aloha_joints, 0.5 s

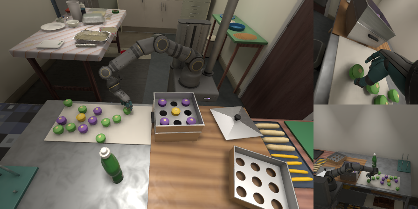R joints 78 55 20 62 16 83 -121, 314 -394 941, 0 0 -100, 61 79 0, 37, tips 13 5 104, 13 73 105, 5 37 62. Torso joints 581. Base. Camera 864 -237 1554, -69 2 -73, -2 100 4
[1.369, 0.955, 0.345, 1.084, 0.288, 1.443, -2.111, 0.46, 0.013, 0.005, 0.104, 0.013, 0.073, 0.105, 0.005, 0.037, 0.062, 0.581, 0.000, 0.000, 0.000]

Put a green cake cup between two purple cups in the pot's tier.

[1.367, 1.002, 0.338, 1.088, 0.281, 1.401, -2.136, 0.46, 0.013, 0.005, 0.104, 0.013, 0.073, 0.105, 0.005, 0.036, 0.062, 0.581, 0.000, 0.000, 0.000]
